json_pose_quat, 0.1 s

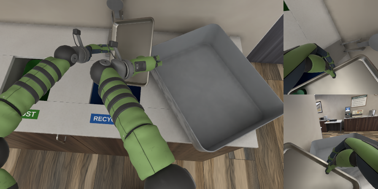R 815 3 1118, 63 -14 -76, -1 -98 18, 2, tips 14 33 147, 21 51 144, 5 49 144. L 910 169 1049, 41 -83 -38, -48 -55 69, 1, tips 15 -37 146, 24 -54 143, 5 -52 144. Camera 363 7 1792, 41 2 -91, 7 -100 1
{"right": {"position": [0.815, 0.003, 1.118], "rotation": [0.086, 0.939, 0.026, 0.333], "gripper": 0.002, "thumb": [0.014, 0.033, 0.147], "index": [0.021, 0.051, 0.144], "middle": [0.005, 0.049, 0.144]}, "left": {"position": [0.910, 0.169, 1.049], "rotation": [0.461, 0.822, -0.115, 0.313], "gripper": 0.001, "thumb": [0.015, -0.037, 0.146], "index": [0.024, -0.054, 0.143], "middle": [0.005, -0.052, 0.144]}}

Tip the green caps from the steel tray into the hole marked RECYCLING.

{"right": {"position": [0.803, 0.017, 1.140], "rotation": [0.170, 0.903, 0.049, 0.391], "gripper": 0.000, "thumb": [0.017, 0.062, 0.142], "index": [0.019, 0.034, 0.136], "middle": [0.005, 0.036, 0.138]}, "left": {"position": [0.909, 0.172, 1.055], "rotation": [0.522, 0.755, -0.119, 0.378], "gripper": 0.000, "thumb": [0.019, -0.067, 0.140], "index": [0.021, -0.039, 0.136], "middle": [0.005, -0.038, 0.137]}}
